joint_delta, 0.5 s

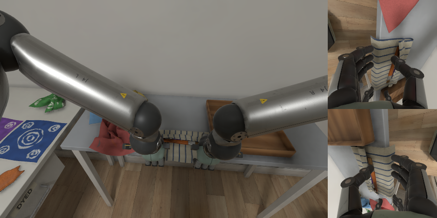R joints 114 25 -120 130 -65 -24 12, 493 -104 36, 47 4 -88, -88 4 -47, 40, tips 0 -29 145, 23 28 147, 0 29 147, -23 29 147. L joints 116 17 -121 127 -62 -21 16, 493 64 33, 47 -5 -88, 88 2 47, 40, tips 0 29 145, 23 -28 147, 0 -29 147, -23 -28 147. Torso joints 615. Base. Camera 139 7 550, 75 7 -65, 9 -100 0

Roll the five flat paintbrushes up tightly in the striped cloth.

R471423435574443290680501t500500500i500500500m500500500r500500500 L475410439575432298701500t500500500i500499500m500500500r500501500 B500500500
